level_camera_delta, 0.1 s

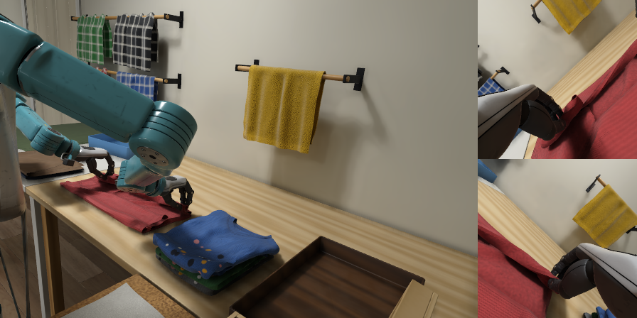R -137 424 898, 25 92 32, 57 -40 71, 0, tips 17 41 123, 22 57 125, 5 57 124. L -419 411 1056, 23 93 28, -58 37 -72, 0, tips 16 -43 121, 21 -58 124, 5 -56 123. Base. Camera 462, 2 28 96, 100 -8 0

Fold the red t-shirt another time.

R499502499500500500499t500511496i499491497m500496498 L499506499501500500500t501493497i499507497m500502499 B500500500
